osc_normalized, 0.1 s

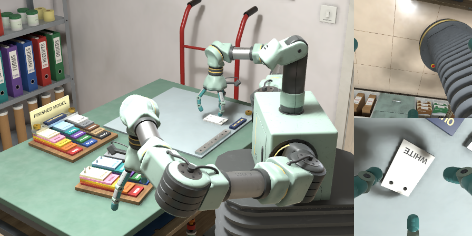R 165 -693 908, 3 5 -100, 60 80 5, 86, tips 0 -51 146, 44 26 147, -44 26 146. L 428 149 1050, 0 0 -100, 0 -100 0, 142, tips 0 82 147, 71 -41 147, -71 -41 147. Base. Camera 369 1353 1840, -2 -90 -43, -100 3 -1

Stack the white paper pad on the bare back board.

[0.000, 0.000, 0.000, 0.000, 0.000, 0.000, -0.22, 0.000, 0.000, 0.000, 0.000, 0.000, 0.000, 0.000, 0.000, 0.000, 0.000, 0.000, 0.000, 0.000, 0.000, 0.000, -1.00, 0.000, 0.000, 0.000, 0.000, 0.000, 0.000, 0.000, 0.000, 0.000, 0.000, 0.000, 0.000]
